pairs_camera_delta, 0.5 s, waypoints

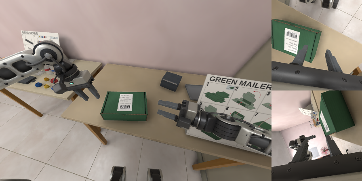R 108 74 388, -87 -22 44, 11 79 61, 50. L -202 29 413, 26 68 69, -97 17 20, 50. Base. Head 3 46. Camera 480, 0 -70 -72

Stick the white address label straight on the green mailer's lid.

R: position x=+18 y=-19 z=-27 rotation rx=+0.0 ry=-0.1 rz=+0.0 | L: position x=+0 y=+0 z=+0 rotation rx=+0.0 ry=-0.1 rz=+0.0
